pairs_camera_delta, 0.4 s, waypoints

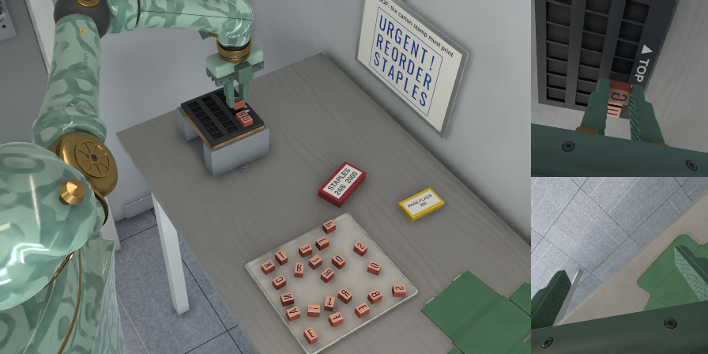R 102 426 697, -1 66 75, 2 -75 66, 110. L -62 -168 1398, 1 67 75, 85 -39 34, 21. Base. Camera 1066, 0 -66 -75

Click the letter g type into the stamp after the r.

R: position x=+0 y=+0 z=+0 | L: position x=+0 y=+16 z=+18 rotation rx=-0.2 ry=+0.2 rz=+0.4 grip=-21 | base forward=+0 left=+0 turn_left=+0.0
